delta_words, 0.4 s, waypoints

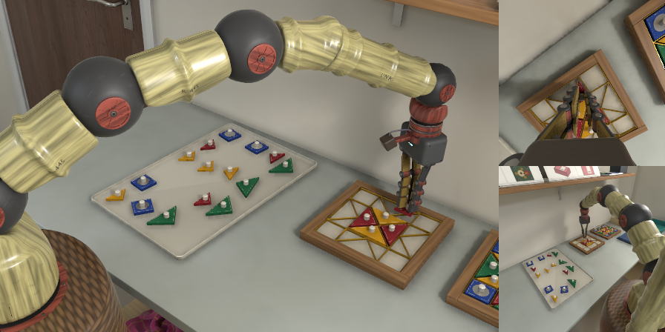R 353 763 1002, 1 100 0, 34 0 -94, 11. Base. Camera 832, 0 56 83, 100 -1 0

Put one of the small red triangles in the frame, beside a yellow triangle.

R left 1 down 19 tipaway 0 close 3 B500500500
